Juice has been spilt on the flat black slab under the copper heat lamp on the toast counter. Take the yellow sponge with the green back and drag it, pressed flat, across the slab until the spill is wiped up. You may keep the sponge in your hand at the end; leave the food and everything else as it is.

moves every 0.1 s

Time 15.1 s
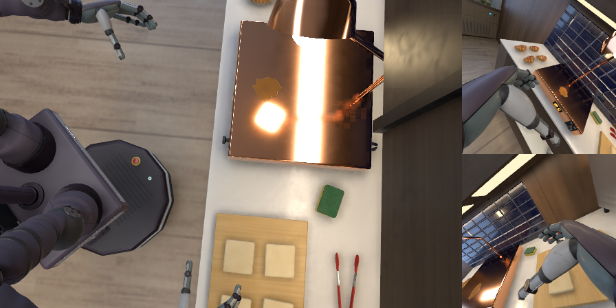C581 R489710206545536582589490456114t515476637i521609641m504609641r487610636l472611618e393637218 L437706364569544442446479419114t515524637i521391641m504391641r487390636l472389618e308641341

R499499500t500501500i500499500m500499500r500499500l500499500 L499499500
R504500502499500500500t500504502i500495500m500495500r500495500l500496502
R512502505498500500500t500505502l500496502
R524504509497499501500i500499500m500501500r500496500 L499500500
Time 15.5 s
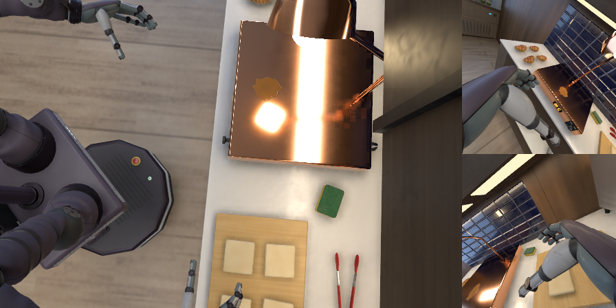C581 R492710207545537581589489456110t515480639i521605641m504605641r487605636l472607620e393637218 L437706364569544442446479419114t515524637i521391641m504391641r487390636l472389618e308641341

R533506513495499501500t500508503i500499501m500501500
R542508517493499502500t500501500i500499500m500499500
R549509520491498502500t500507502i500495500m500496500
R555510522490498502500t500513503i500491501m500494500
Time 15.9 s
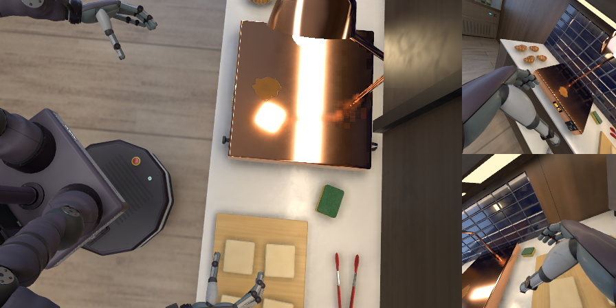C581 R507714213541545579591488459101t515487641i521601641m504604641r488604636l472606620e399639215 L437706364569544442446479419114t515524637i521391641m504391641r487390636l472389618e308641341

R558511522489498502500t500496499i500500499m500498500
R558511523488499503500i500503499
R558510523488499503500
R558510524488498503500t500497499m500501500
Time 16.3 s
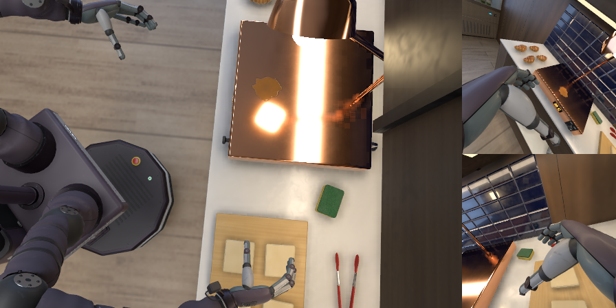C581 R528719220537557573592487464106t515481639i521602640m504603641r488604636l472606620e411642211 L437706364569544442446479419114t515524637i521391641m504391641r487390636l472389618e308641341

R559510524487498502500
R559511524487498502500
R558511524487499502500
R557513525488499502500
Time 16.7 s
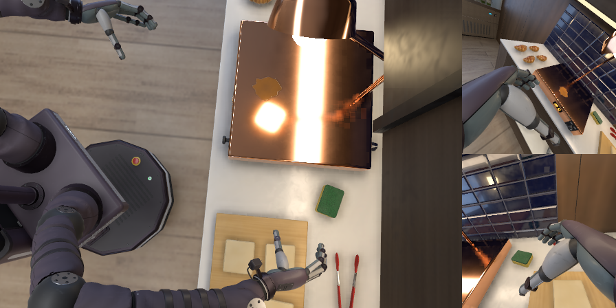C581 R548724227532569565594486469107t515481639i521602640m504603641r488604636l472606620e425649209 L437706364569544443446479419114t515524637i521391641m504391641r487390636l472389618e308641341

R556515525488499502500
R553520526489499502500
R549525527489499502500
R541528526491499501500
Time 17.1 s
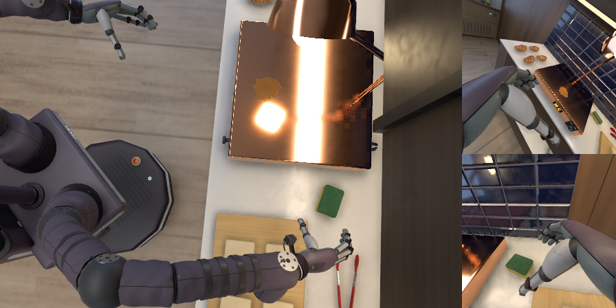C581 R565731234528577558595485473107t515481639i521602640m504603641r488604636l472606620e442658216 L438706364569544443446479419114t515524637i521391641m504391641r487390636l472389618e308641341

R531530523492499501500
R521528517
R512524513
R506517508
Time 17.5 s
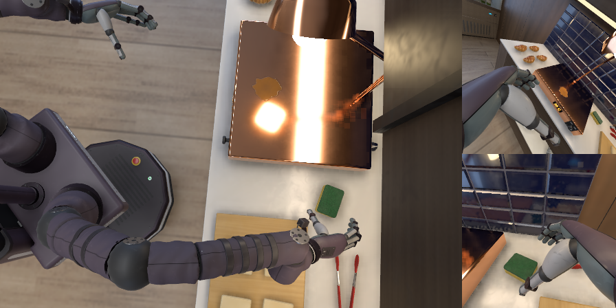C581 R575742241526581553596485475107t515481639i521602640m504603641r488604636l472606620e452666223 L438706364569544442446479419114t515524637i521391641m504391641r487390636l472389618e308641341

hold
hold
hold
hold
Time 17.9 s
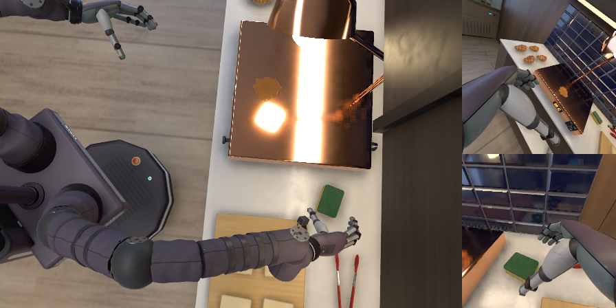C581 R576744242527581552596485475107t515481639i521602640m504603641r488604636l472606620e453667223 L437706364569544442446479419114t515524637i521391641m504391641r487390636l472389618e308641341

hold
R498498500
R497497500
hold
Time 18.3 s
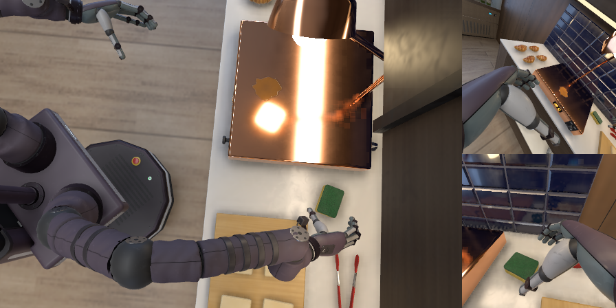C581 R575743242527581552596485475107t515481639i521602640m504603641r488604636l472606620e453667223 L438706364569544442446479419114t515524637i521391641m504391641r487390636l472389618e308641341

hold
hold
R499500501t500501500i500498500m500499500r500499500l500499500
R502507505t500505500i500495500m500495500r500495500l500494500
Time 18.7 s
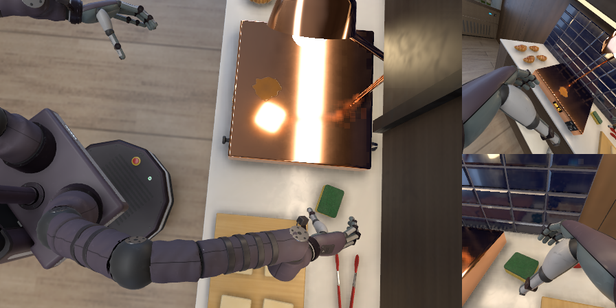C581 R575744242527581552596485475105t515482640i521601640m504602641r488603636l472605621e453667223 L438706364569544442446479419114t515524637i521391641m504391641r487390636l472389618e308641341

R505517511t500505500
R509526517500499500500t500502500i500498500m500499500r500496500
R510532521t500507502i500495501m500498500r500498500
R510533522t500501500i500499500
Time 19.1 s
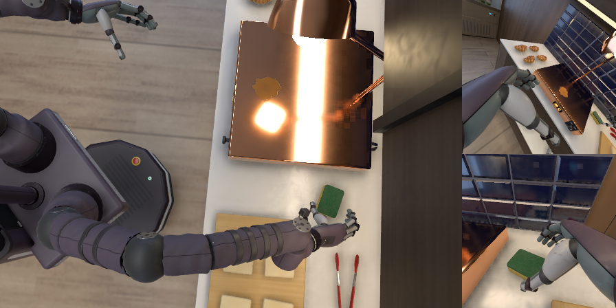C581 R579753248526581553596485476093t515489641i521595641m504598641r488598636l472600620e457672225 L438706364569544442446479419114t515524637i521391641m504391641r487390636l472389618e308641341

R509532521
R508526518500500499500i500502500
R505520514
R503511508
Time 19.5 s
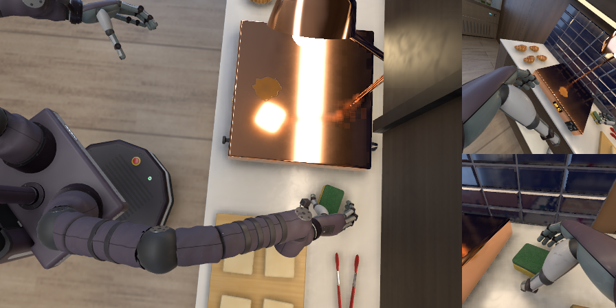C581 R582762253526581553596485476095t515487640i521597641m504597641r488598636l472600620e462680227 L438706364569544442446479419114t515524637i521391641m504391641r487390636l472389618e308641341

hold
hold
hold
Rt500506500i500495500m500494500r500494500l500493500
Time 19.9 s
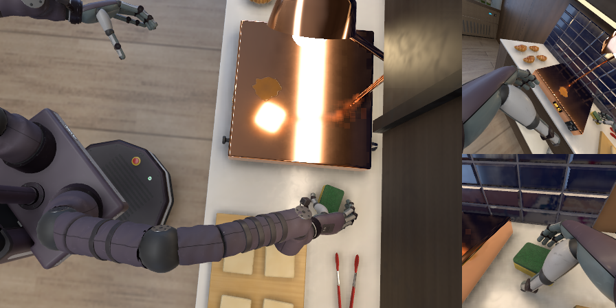C581 R582763254526581553596484476094t515487640i521597641m504597641r488598636l472600620e463681228 L438706364569544442446479419114t515524637i521391641m504391641r487390636l472389618e308641341

Rt500512500i500488500m500488500r500488500l500487500
Rt500511500i500488500m500488500r500488500l500488500
Rt500511500i500488500m500488500r500488500l500488500
Rt500512500i500488500m500488500r500488500l500488500
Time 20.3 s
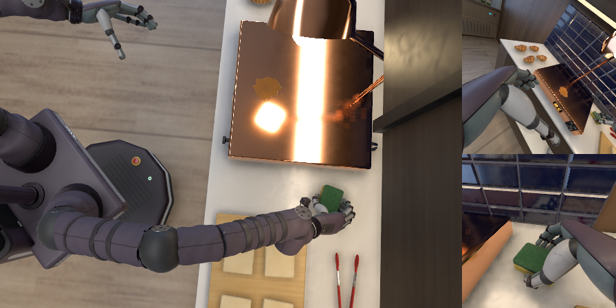C581 R582763254526581553596484476067t515500640i521583641m504583641r488584636l472585621e463681228 L438706364569544442446479419114t515524637i521391641m504391641r487390636l472389618e308641341

Rt500503500i500499500m500500499r500494500l500496500
Rt500505500i500498499m500500499r500496500l500498500
Rt500510500i500495499m500498500r500498500l500499500
R499497500t500513499i500492499m500496500
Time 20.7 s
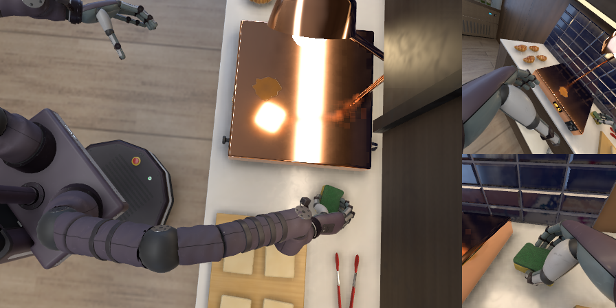C581 R582763254526581553596484476054t515508640i521577640m504578640r488576636l472578621e463681228 L438706364569544442446479419114t515524637i521391641m504391641r487390636l472389618e308641341

R499492500t500512499i500493499m500496500r500497500l500498500
R499484500t500511499i500494499m500496499r500496500l500497500
R498475500i500494499m500496499r500495500l500497500
R498468500t500509499m500496499l500497500
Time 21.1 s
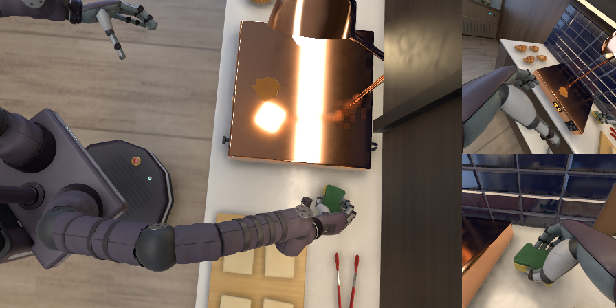C581 R582758254527581553596484476045t516514639i521573640m504575640r487574636l472575621e462678229 L438706364569544442446479419114t515524637i521391641m504391641r487390636l472389618e308641341

R498460501i499495500m500496500r500496500l500497500
R497456503t500509499i499495500m500496500r500496499
R494455506t500507499i500495500m500495500r500494499l500496500
R491460509t499505500r500494499l500496500
